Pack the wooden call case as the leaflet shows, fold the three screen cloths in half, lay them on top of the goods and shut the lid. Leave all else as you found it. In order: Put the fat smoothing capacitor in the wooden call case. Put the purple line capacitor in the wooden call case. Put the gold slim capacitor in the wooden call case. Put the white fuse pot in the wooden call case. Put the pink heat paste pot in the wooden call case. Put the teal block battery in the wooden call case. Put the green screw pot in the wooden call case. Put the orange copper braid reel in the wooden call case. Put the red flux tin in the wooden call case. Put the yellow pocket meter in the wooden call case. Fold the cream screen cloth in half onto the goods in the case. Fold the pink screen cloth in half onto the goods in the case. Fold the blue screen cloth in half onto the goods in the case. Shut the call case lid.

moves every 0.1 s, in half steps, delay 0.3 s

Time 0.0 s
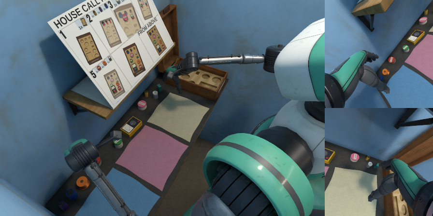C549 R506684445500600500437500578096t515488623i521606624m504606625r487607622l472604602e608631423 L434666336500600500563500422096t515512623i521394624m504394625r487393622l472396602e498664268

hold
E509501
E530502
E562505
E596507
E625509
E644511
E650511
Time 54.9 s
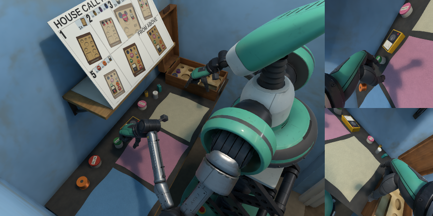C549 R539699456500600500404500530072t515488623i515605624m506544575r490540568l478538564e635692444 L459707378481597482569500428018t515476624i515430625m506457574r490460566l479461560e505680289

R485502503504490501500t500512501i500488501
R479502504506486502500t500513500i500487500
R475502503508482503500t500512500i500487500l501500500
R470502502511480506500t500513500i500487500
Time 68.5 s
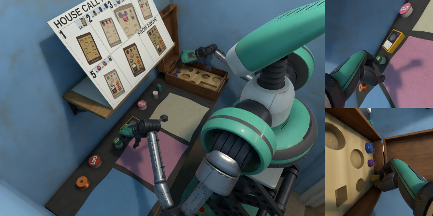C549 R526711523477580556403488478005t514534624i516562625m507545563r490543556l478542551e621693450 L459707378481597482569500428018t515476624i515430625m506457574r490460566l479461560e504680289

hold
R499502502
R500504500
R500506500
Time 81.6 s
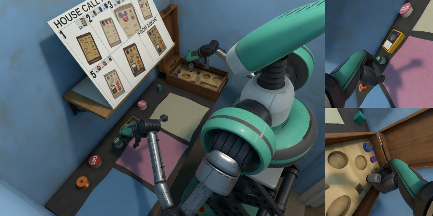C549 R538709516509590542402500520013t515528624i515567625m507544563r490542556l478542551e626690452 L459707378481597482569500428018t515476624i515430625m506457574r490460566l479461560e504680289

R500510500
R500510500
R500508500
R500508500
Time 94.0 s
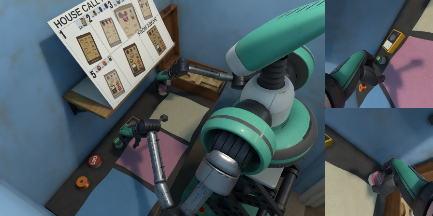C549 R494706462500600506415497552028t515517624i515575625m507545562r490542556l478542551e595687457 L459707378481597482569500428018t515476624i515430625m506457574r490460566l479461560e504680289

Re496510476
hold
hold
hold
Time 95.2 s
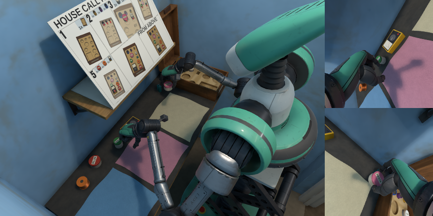C549 R503702468499600506409497541028t515517624i515575625m507545562r490542556l478542551e599694447 L459707378481597482569500428018t515476624i515430625m506457574r490460566l479461560e504680289

R562488571498470499500
R554494574498472499500
R550498579500472500500
R547506577501472498500
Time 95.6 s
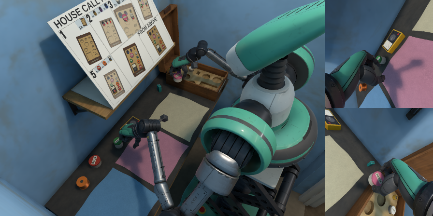C549 R517697480497600507402496521028t515517624i515575625m507545562r490542556l478542551e611691454 L459707378481597482569500428018t515476624i515430625m506457574r490460566l479461560e505680289

R538526565501476498500
R527546546500484500500e511500499
R516556525500492500500
R505552506
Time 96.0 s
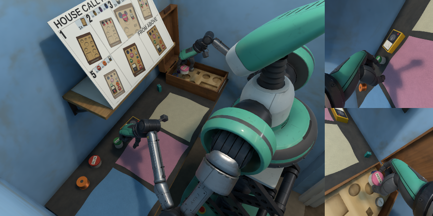C549 R526698496497600506400497501028t515517624i515575625m507545562r490542556l478542551e619686460 L459707378481597482569500428018t515476624i515430625m506457574r490460566l479461560e505680289

R500538500
R500524497
hold
hold
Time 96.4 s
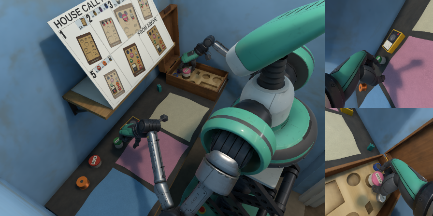C549 R529709501497600506400497495028t515517624i515575625m507545562r490542556l478542551e621687459 L459707378481597482569500428018t515476624i515430625m506457574r490460566l479461560e504680289

R500500500
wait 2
R500504500
R499508502
R500510500t503520496r500501500
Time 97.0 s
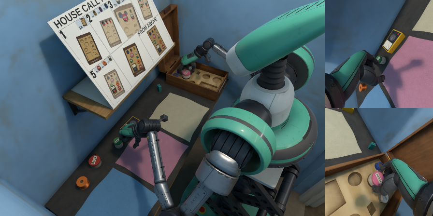C549 R529711501497600506400497496028t515517624i515575625m507545562r490542556l478542551e622687458 L459707378481597482569500428018t515476624i515430625m506457574r490460566l479461560e504680289

R500508500
R500508500
R500506500
R500506500
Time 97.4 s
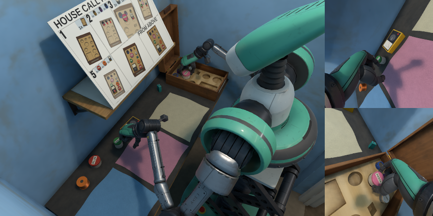C549 R529713501497600506400497496028t515517624i515575625m507545562r490542556l478542551e622688458 L459707378481597482569500428018t515476624i515430625m506457574r490460566l479461560e504680289

R500506500
R500508500
R500508500
R500500500t501520496
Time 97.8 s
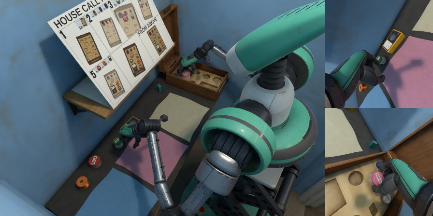C549 R529714501497600506400497496028t516517624i515575625m507545562r490543556l478542551e622688457 L459707378481597482569500428018t515476624i515430625m506457574r490460566l479461560e504680289

hold
hold
hold
hold
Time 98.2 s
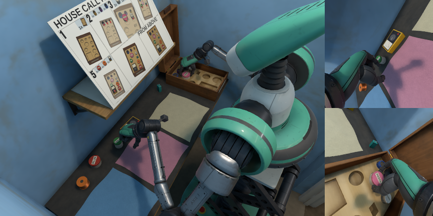C549 R529715501497600506400497496028t516517624i515575625m507545562r490543556l478542551e622688457 L459707378481597482569500428018t515476624i515430625m506457574r490460566l479461560e504680289

hold
Rt500516497i501484497
Rt500506499i501494499
Rt500499500i500501500
Rt500499500
Rt500498500i500501500
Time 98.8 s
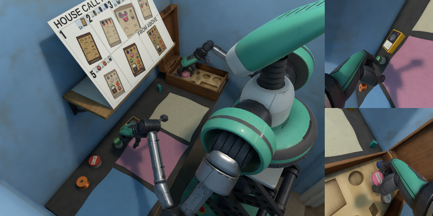C549 R529715501497600506400497496028t516517624i515575625m507545562r490543556l478542551e622688457 L459707378481597482569500428018t515476624i515430625m506457574r490460566l479461560e504680289

Rt500498500i500502500
Rt500495500i500505500m500500501r500500501l500500501
Rm500499505r500499502
Rt500496500i500502500m500499506r500498506l501498505
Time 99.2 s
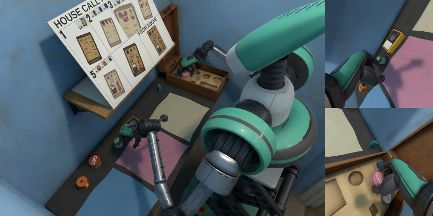C549 R529715501497600506400497496031t516515624i515577626m507545562r490543556l478542551e622688457 L459707378481597482569500428018t515476624i515430625m506457574r490460566l479461560e504680289

Rm500500506r500499504l500499503
Rt499498500m500500506l501497504
Rm500500505r500500502l501498503
Rm500499504
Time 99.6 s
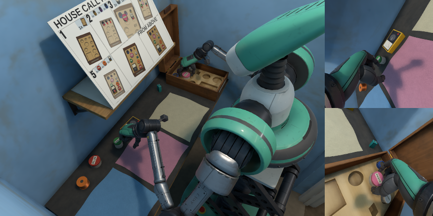C549 R529715501497600506400497496036t515511624i515581626m507544568r490541560l478540554e622688457 L459707378481597482569500428018t515476624i515430625m506457574r490460566l479461560e504680289

Rr500500502
Rt500500501r500500502l500501501
R501498498r500500502
R501488498t500501500r500500502l500501501
R501476498l500500501
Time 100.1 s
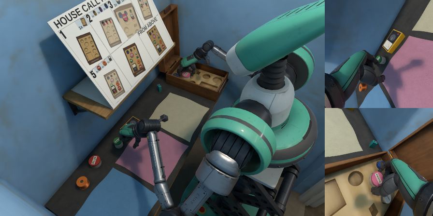C549 R529715501497600506400497496037t515510624i515581626m507543574r490541563l479538558e622688457 L459707378481597482569500428018t515476624i515430625m506457574r490460566l479461560e504680289

R500458500t500502500
R500448497t500501500
R490442490504496501500
R479442481508490503500
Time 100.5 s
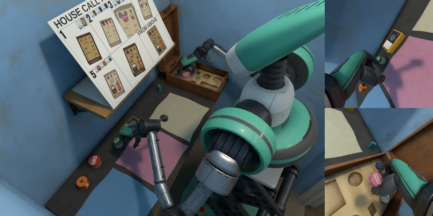C549 R529712501497600506400497496036t515511625i515581626m507543574r490541566l479539559e622688458 L459707378481597482569500428018t515476624i515430625m506457574r490460566l479461560e504680289

R465460470512484504500
R454482464516482502500
R449494461518480503500
R448496462519480505500
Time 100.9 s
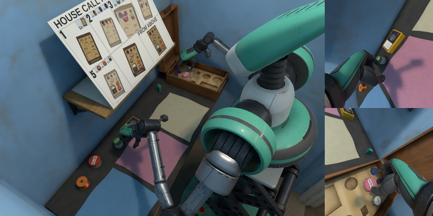C549 R526700499495599510400496491035t515512625i515581626m507543574r490541566l478539559e620685461 L459707378481597482569500428018t515476624i515430625m506457574r490460566l479461560e504680289

R447498461519480505500
R447500461519478505500
R446502466518478506500
R444506467518478506500
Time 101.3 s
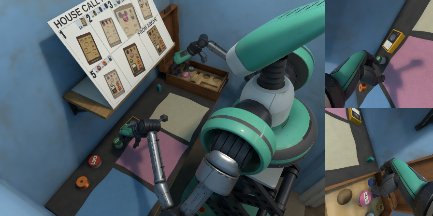C549 R515699491490597522403496477035t515512625i515581626m507543574r490541566l478539559e615685462 L459707378481597482569500428018t515476624i515430625m506457574r490460566l479461560e504680289

R441510472517478508500
R438516475515478507500
R442522480514480508500
R448526485512482507500
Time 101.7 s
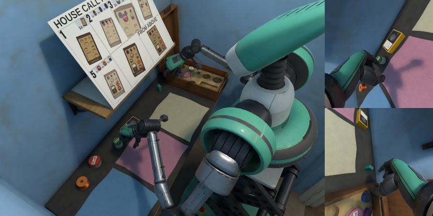C549 R504699484482593532408496461035t515512625i515581626m507543574r490541566l478539559e609686461 L459707378481597482569500428018t515476624i515430625m506457574r490460566l479461560e504680289

R466534491508488503500e481510485
R481536498503496502500
R492532501
R498520503
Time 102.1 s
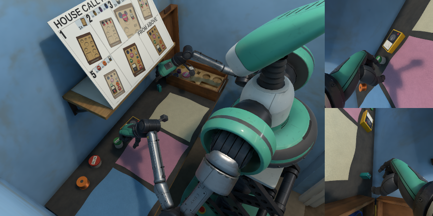C549 R493703480474589537414496449035t515512625i515581626m507543574r490541566l478539559e602686460 L459707378481597482569500428018t515476624i515430625m506457574r490460566l479461560e504680289

hold
hold
R500500500
hold
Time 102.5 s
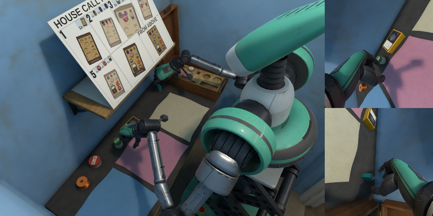C549 R490709480473588538415496448035t515512625i515581626m507543574r490541566l478539559e601688458 L459707378481597482569500428018t515476624i515430625m506457574r490460566l479461560e504680289

Rt500502500i500498500
R500504500t500507500i500492500
R498512499t500503500i500496500
R497520498t500506499i500494499m500500499
R495524496t500501500i500498500m499500500
R497522498t500504500i500495500
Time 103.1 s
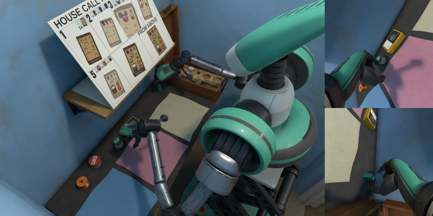C549 R490710481472588538415496448032t515514625i515578626m507543574r490541566l478539559e601688458 L459707378481597482569500428018t515476624i515430625m506457574r490460566l479461560e504680289

R496518499t500504500
R496514499t500505500
R498508499t500505499i500494499
R500504500t500501500i500499500
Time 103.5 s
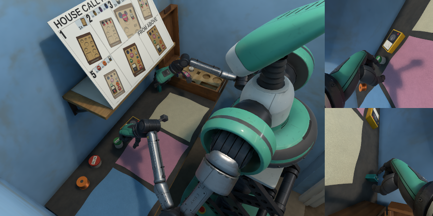C549 R489715480473588538415496448024t515519624i515572625m506543574r490541566l478539559e601689457 L459707378481597482569500428018t515476624i515430625m506457574r490460566l479461560e504680289

R500500500t500504499i500496499
Rt500499500i500502500
hold
Rt500500501i500500501
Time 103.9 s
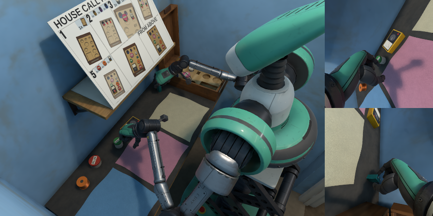C549 R489717480473588538415496448017t515524624i515569625m506543574r490541566l478539559e601689456 L459707378481597482569500428018t515476624i515430625m506457574r490460566l479461560e504680289

Rt500503501i500497501
Rt500504500
Rt500506500i500494500
Rt500505500i500493500
Rt500504500i500493500
Rt499504500i500493500
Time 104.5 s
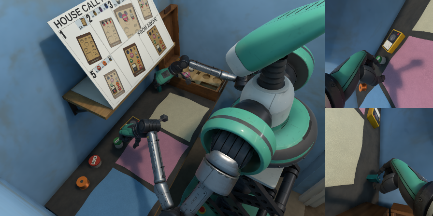C549 R488717480472588538415496448015t515526625i516568626m506543574r490541566l478539559e601689456 L459707378481597482569500428018t515476624i515430625m506457574r490460566l479461560e504680289

Rt500505500i501493500
Rt500503499i500495498
Rt501509497i501490496m501500498r500500499l500501499
Rt501515495i502485494m501500497r500500497l501500497
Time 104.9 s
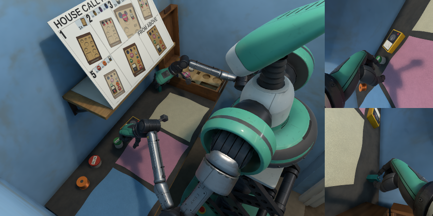C549 R488717480472588538415496448006t515531625i516561626m506543574r490541566l478539559e601689456 L459707378481597482569500428018t515476624i515430625m506457574r490460566l479461560e504680289

Rt502517494i503485494l501501497
Rt502517494i503484494m500500497r500500497
Rt502517495m500500497r500500497l501501498
Rt502516495m500500497l500500498
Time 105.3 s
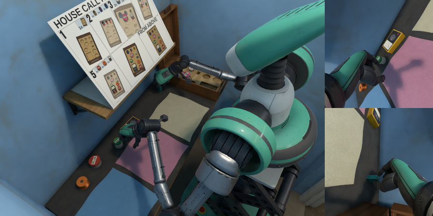C549 R488717480473588538415496448005t515531624i516558626m506543572r490541564l478539558e601689456 L459707378481597482569500428018t515476624i515430625m506457574r490460566l479461560e504680289

Rm500500497r500500497l500500498
hold
R500498500m500500497r500501497l500501498
R503484500
R504468498m500500497r500501498l500501498
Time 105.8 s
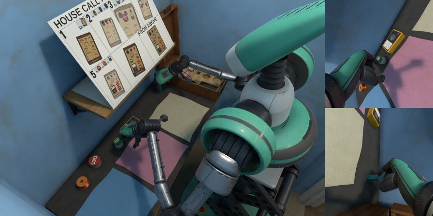C549 R488717480473588538415496448004t515532624i516558626m507543568r490541561l479540555e601689456 L459707378481597482569500428018t515476624i515430625m506457574r490460566l479461560e504680289

R505446496
R509432495500502500500
R523424500500508500500m500501499r500501499l500501499
R539426508500516500500
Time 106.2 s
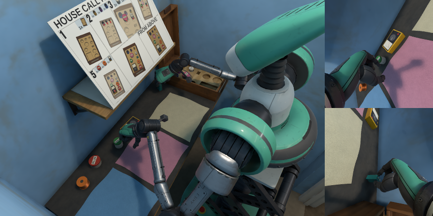C549 R489714480472588538415496448004t515532624i516558626m507543565r490542557l478541552e601689457 L459707378481597482569500428018t515476624i515430625m506457574r490460566l479461560e504680289

R555446514500526500500
R564472519498532499500
R567490521498536499500e545512487
R567492524501536498500e545512484
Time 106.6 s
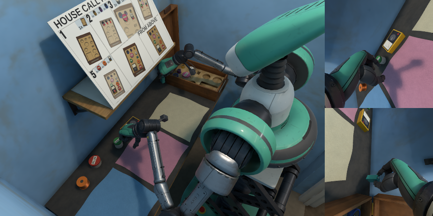C549 R495698480475588540411496455005t515532624i516558626m507544563r490542556l478542551e602687460 L459707378481597482569500428018t515476624i515430625m506457574r490460566l479461560e504680289

R567494524501536498500
R567494524501536498500
R566494526500538500500
R566494529500538500500
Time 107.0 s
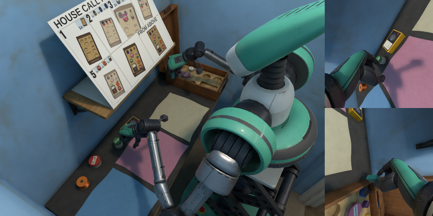C549 R509695486486588545402496478005t515532624i516558626m507544563r490543556l478542551e612688458 L459707378481597482569500428018t515476624i515430625m506457574r490460566l479461560e504680289

R566496533500536497500
R565498537500536497500
R561500542500536497500
R560500544500536500500t503517495
